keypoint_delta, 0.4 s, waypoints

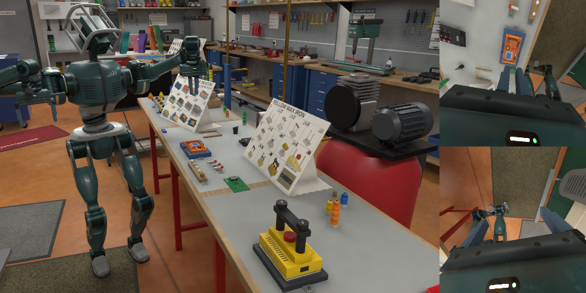R -725 390 1323, 0 100 0, -83 0 -56, 110. L -119 322 1537, 0 100 1, -94 0 -33, 13. Base. Camera 622, 0 36 93, 100 1 0

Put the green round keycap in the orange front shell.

R500500500 L498650494513500505488500496 B500500500
